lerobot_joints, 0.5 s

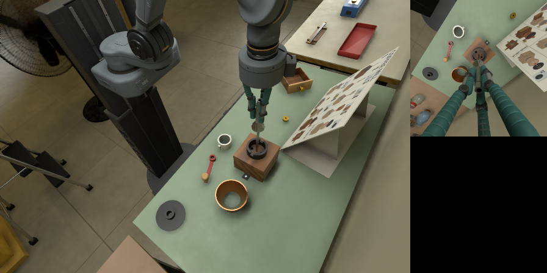R joints -8 4 22 106 -16 61 -9, 564 45 281, 1 0 -100, 7 100 0, 16. Torso joints 859. Base. Camera 754 -335 759, -46 40 -80, 78 61 -15
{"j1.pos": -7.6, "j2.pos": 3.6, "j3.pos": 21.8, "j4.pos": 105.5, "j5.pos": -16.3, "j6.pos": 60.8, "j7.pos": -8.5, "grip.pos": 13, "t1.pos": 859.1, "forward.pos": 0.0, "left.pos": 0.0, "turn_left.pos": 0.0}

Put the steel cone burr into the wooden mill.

{"j1.pos": -7.9, "j2.pos": 3.7, "j3.pos": 23.0, "j4.pos": 106.7, "j5.pos": -15.4, "j6.pos": 58.0, "j7.pos": -7.9, "grip.pos": 0, "t1.pos": 859.1, "forward.pos": 0.0, "left.pos": 0.0, "turn_left.pos": 0.0}
